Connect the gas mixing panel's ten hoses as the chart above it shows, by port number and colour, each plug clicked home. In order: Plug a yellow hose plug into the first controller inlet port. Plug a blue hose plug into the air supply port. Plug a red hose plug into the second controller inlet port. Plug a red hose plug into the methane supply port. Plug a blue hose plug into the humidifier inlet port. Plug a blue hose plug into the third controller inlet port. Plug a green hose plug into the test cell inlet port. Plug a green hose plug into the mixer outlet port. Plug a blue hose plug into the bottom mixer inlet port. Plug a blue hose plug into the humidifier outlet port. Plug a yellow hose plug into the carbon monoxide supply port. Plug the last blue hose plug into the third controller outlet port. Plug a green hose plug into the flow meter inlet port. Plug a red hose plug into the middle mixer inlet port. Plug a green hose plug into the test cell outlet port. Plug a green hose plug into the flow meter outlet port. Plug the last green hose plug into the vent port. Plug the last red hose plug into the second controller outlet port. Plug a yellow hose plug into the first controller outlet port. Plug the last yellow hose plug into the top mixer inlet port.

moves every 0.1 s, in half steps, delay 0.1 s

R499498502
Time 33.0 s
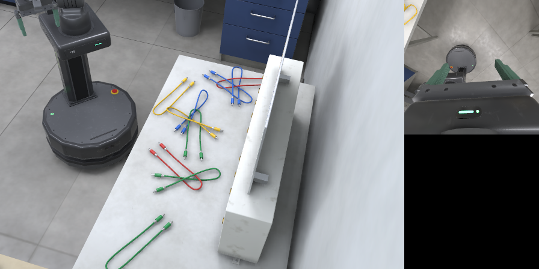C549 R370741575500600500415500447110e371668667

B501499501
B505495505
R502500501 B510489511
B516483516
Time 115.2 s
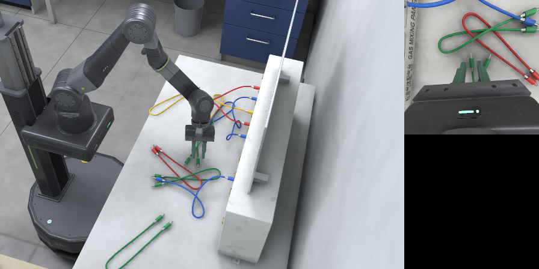C549 R516837510500593463400500499026e462710548

R497522501
R498512499
R498502499
hold
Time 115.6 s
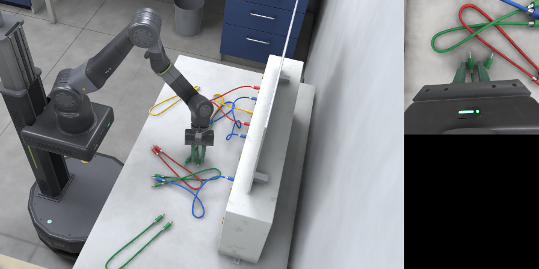C549 R516842510499593463400499500026e465714548

R498498499501500498474
hold
hold
hold
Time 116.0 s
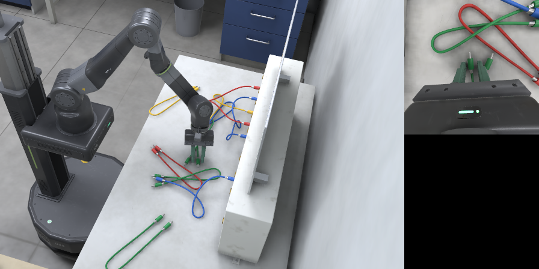C549 R516842510500593463400500500026e465713548

hold
hold
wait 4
R499500502
hold
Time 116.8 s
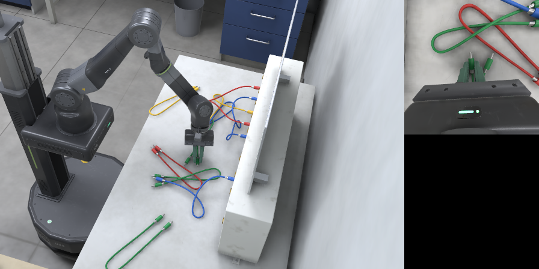C549 R516842510500593463400500500013e465713548

hold
hold
R498482499500498500500
R498462499500492500500
R498438499502478501500
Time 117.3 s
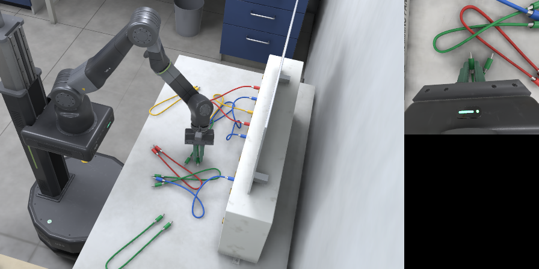C549 R516838510501593463400500497013e462711548

R497418497502462501500
R498398495504448501500
R498386495504438501500
R496382494504436501500
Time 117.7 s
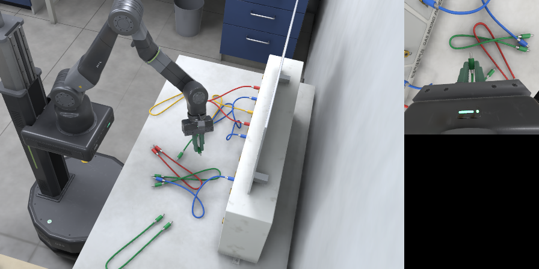C549 R516821509512594467406500467013e451702548

R493382495503436503500
R491380495502438505500
R488380492502444505500
R482382490503452503500
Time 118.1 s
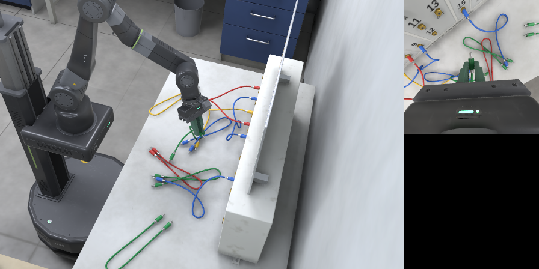C549 R514794508524595478432500427013e429690547

R475384487503458503500
R467386484501468503500
R462388481499478502500
R456390474499488502500
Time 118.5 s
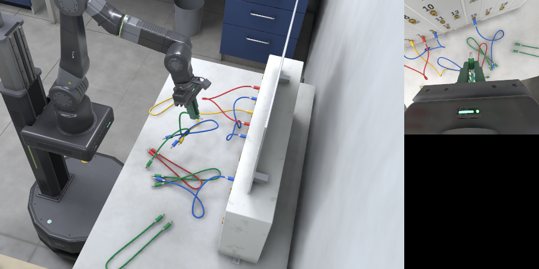C549 R508766504528595487456500410013e410685548

R460400469499492502500
R492446463501486503500
R526500456501478504500
R549550449501480503500
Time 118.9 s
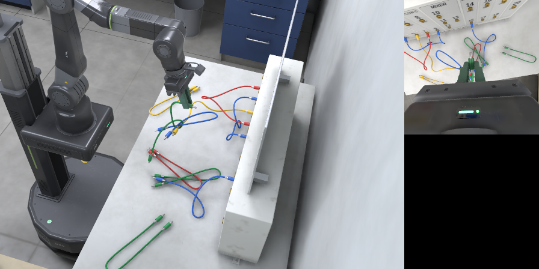C549 R505754496528596490467500406013e409685546

R555576445500486500500
R548582434498492499500
R541580425498496499500
R533584424
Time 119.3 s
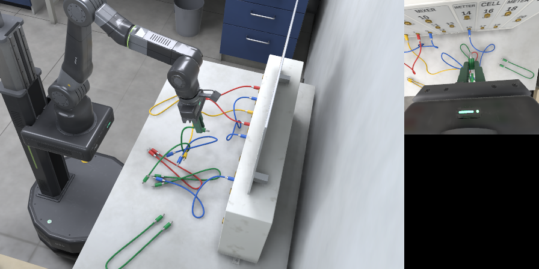C549 R515769484528596493474500403013e422689539

R530588432
R525594447
R522600461
R517604474
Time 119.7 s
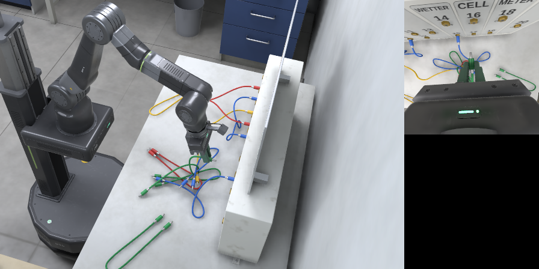C549 R522793469528596493475500403013e440699526

R515606486
R513606494
R512604496
R518592496
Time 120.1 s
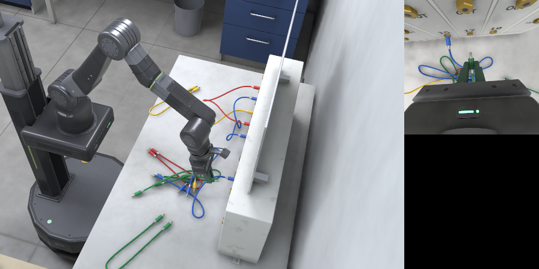C549 R526814467528596493474500403013e448705522

R525572496
R529540495
R528512493
R517500495
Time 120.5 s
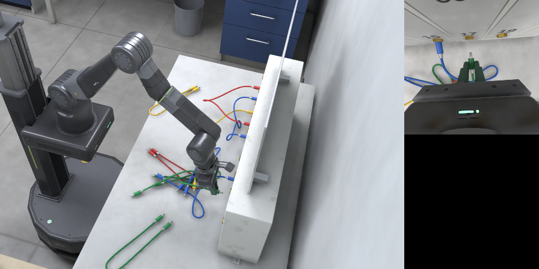C549 R532827465528596492474500403013e458714517

hold
R499496502
hold
R499498502
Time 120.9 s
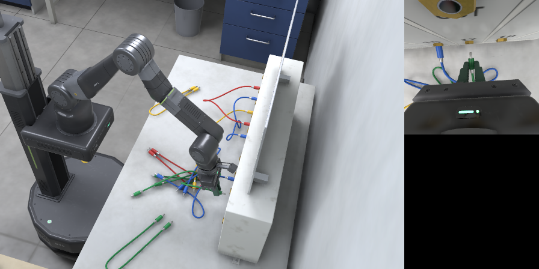C549 R533827464528596492474500403013e459716517

hold
R499498502
hold
R499498504
hold
R499498502
hold
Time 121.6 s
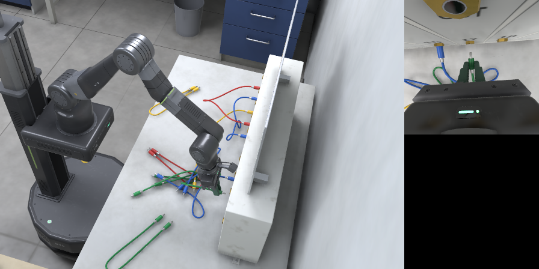C549 R533827465528596492474500403013e459715517

R502498501
R511498498
R520500496501500503500
R520500496
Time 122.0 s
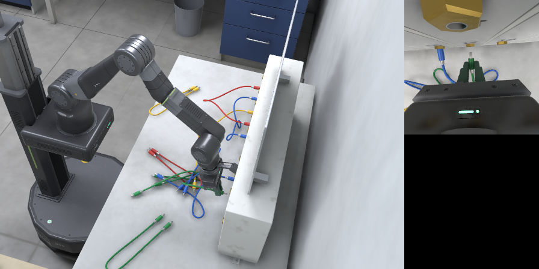C549 R536827464527596493474500403013e461717516

R518498496
R521496495
R525500496
R527500495
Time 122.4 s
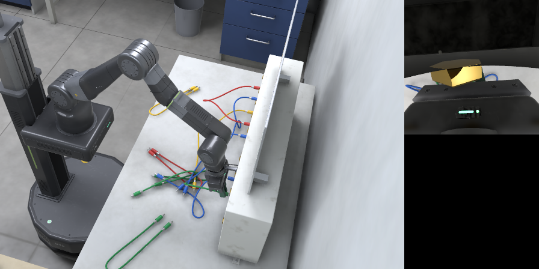C549 R539827463526596493474500403013e463720516

R527500495
hold
hold
R506500500
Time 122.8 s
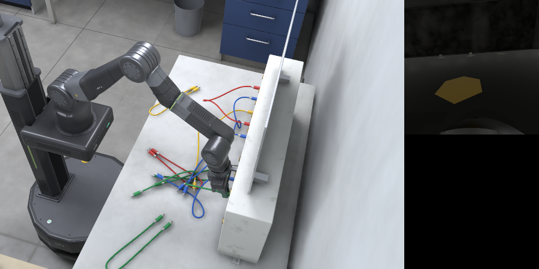C549 R541827462525597494474500403013e464722515

R497500503
R495500502
hold
R497498503
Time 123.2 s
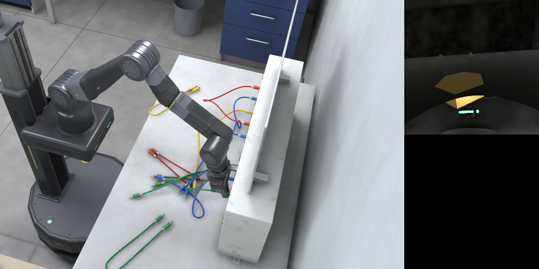C549 R541827462527596493474500403013e463720516

hold
R497498503500500500513
hold
hold
hold
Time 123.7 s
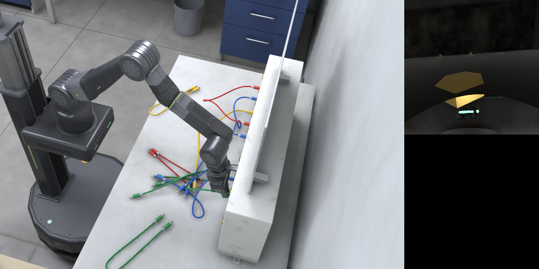C549 R540827463527596493474500403024e463720516

R497496501
R495484502
R488470504501502498500
R468464506500518500500
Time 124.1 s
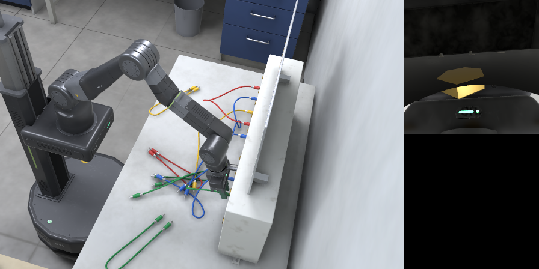C549 R540826463527596493474500403026e463719516

R449468506500538500500
R436474507500552500500
R426482506499560502500
R423488503499562502500
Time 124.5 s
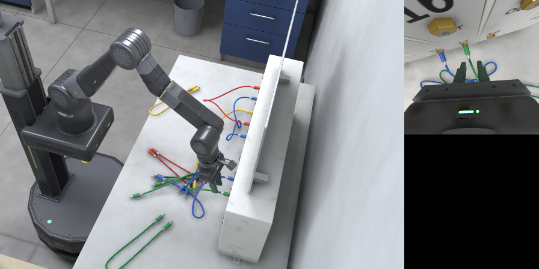C549 R530819464525596486451500413026e455711520

R423494503502564501500
R423500503502564501500
R423504503500564500500
R423506503500564500500
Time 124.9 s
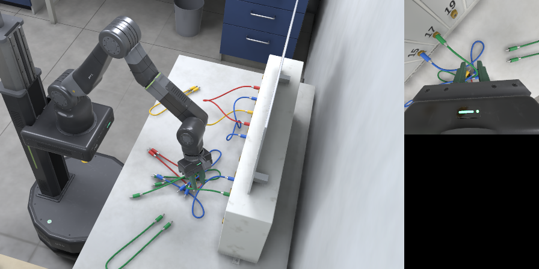C549 R511818465513596477413500451026e446703524

R423508503501564503500
R425510502501564503500
R427510502500564500500
R428512505500564500500
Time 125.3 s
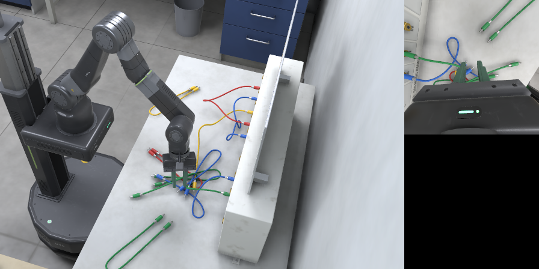C549 R496820465502596474400500493026e443701525

R429514503500564500500
R431516504500564500500
R431516504502564501500
R435516505503564499500
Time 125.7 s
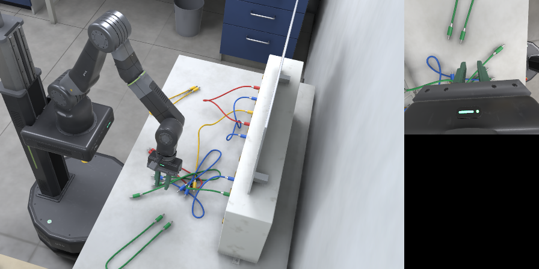C549 R481823466489597476409500541026e441700523

R437518506501562498500
R441518505500562500500
R447518505500562500500
R458516505500554500500
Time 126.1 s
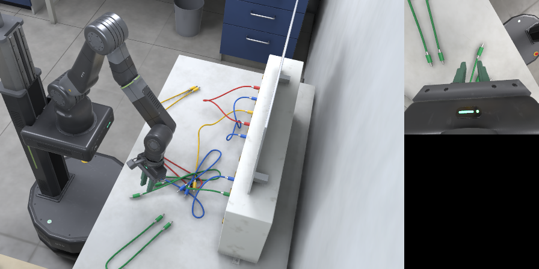C549 R467827467481597485438500579026e439700520

R469512504500544500500
R480510504500532500500
R488506504500520500500
R495502502500510500500
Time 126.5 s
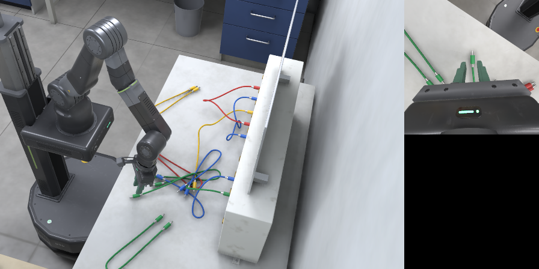C549 R460831467477597492469500595026e439701517

hold
hold
R499498502500500500500
R499500502499500502500
R497512501497500508500
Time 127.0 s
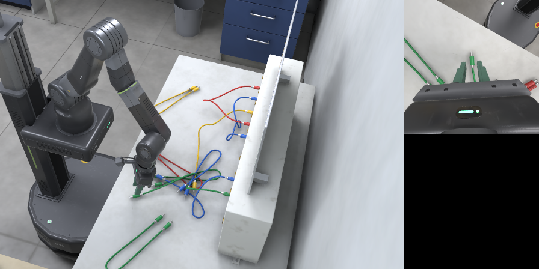C549 R460831468476597494474500596026e439702516

R497524501495500515500
R499534502494500517500
R499540502495500513500
R497534501497500508500
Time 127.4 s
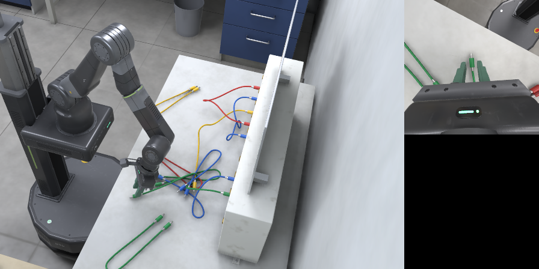C549 R460837468466594491474500597026e447708514

R497524501
R497512501500500500500
hold
R499498502
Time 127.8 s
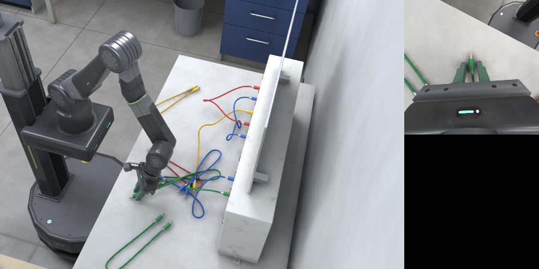C549 R459842468464593490474500597026e450710512

R499498502500500500474
hold
hold
hold
hold
